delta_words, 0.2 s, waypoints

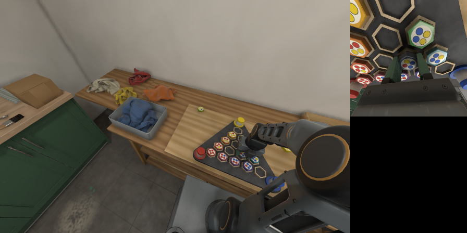R 350 582 245, 0 100 -1, 92 0 -40, 38. Base. Camera 635, 0 76 65, 100 0 0

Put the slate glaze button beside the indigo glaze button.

R down 5 close 8 B500500500
